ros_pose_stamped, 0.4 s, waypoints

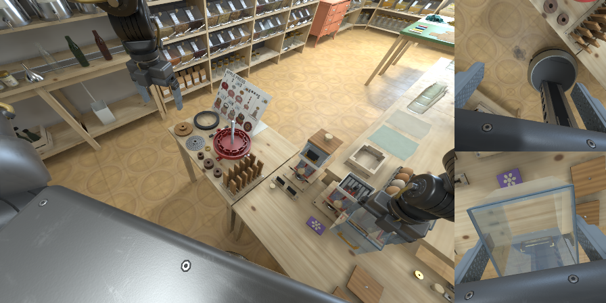R 377 -328 307, -1 0 -100, -53 -85 0, 97. L 472 362 509, 0 0 -100, 0 -100 0, 110. Base. Camera 121 25 831, 57 20 -80, 33 -94 0
right_pose: {position: {x: 0.3766, y: -0.3276, z: 0.3065}, orientation: {x: 0.961, y: -0.276, z: -0.003, w: 0.001}}
right_gripper: {position: 0.0973}
left_pose: {position: {x: 0.4716, y: 0.3616, z: 0.5085}, orientation: {x: 1.000, y: 0.000, z: 0.000, w: 0.000}}
left_gripper: {position: 0.1100}
base: {forward: 0.0000, left: 0.0000, turn_left: 0.000}

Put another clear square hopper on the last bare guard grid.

right_pose: {position: {x: 0.5216, y: -0.3537, z: 0.3310}, orientation: {x: 0.961, y: -0.276, z: -0.001, w: -0.001}}
right_gripper: {position: 0.0913}
left_pose: {position: {x: 0.4714, y: 0.3611, z: 0.5086}, orientation: {x: 1.000, y: 0.000, z: 0.000, w: 0.000}}
